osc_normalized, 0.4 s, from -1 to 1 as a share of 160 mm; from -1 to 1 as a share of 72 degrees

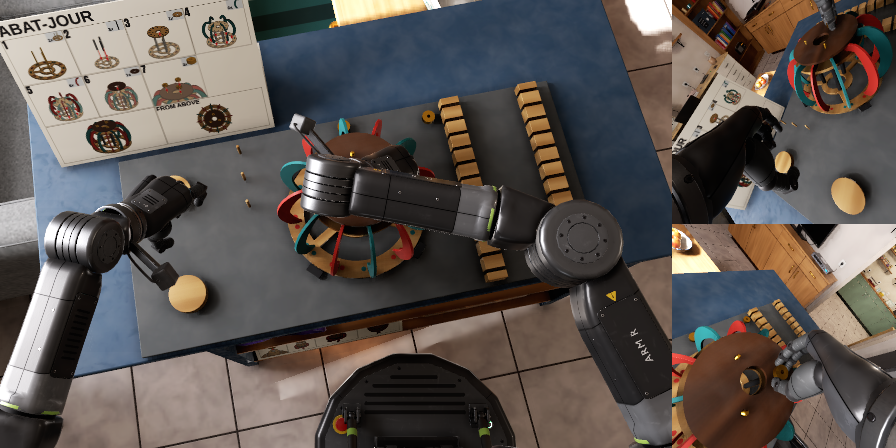R 470 123 207, 1 0 -100, 54 -84 1, 17, tips 16 30 125, 24 62 126, 6 62 126, -10 42 58, -22 41 52. L 405 435 211, 0 0 -100, -84 54 0, 41, tips 16 -9 117, 15 -86 118, 6 -43 74, -10 -41 66, -22 -39 59. Base. Camera 138 191 1165, 27 1 -96, 0 -100 -1

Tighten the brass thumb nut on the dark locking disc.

[0.006, -0.004, 0.001, 0.004, 0.000, 0.274, 0.57, 0.001, -0.057, 0.012, 0.008, 0.041, 0.007, -0.005, 0.043, 0.010, 0.001, -0.006, 0.000, 0.000, 0.000, 0.000, -0.001, -0.002, 0.001, 0.000, 0.000, 0.000, 0.15, 0.000, 0.000, 0.000, 0.000, 0.000, 0.000, 0.000, 0.000, 0.000, 0.000, 0.000, 0.000, 0.000, 0.000, 0.000, 0.000, 0.000, 0.000]
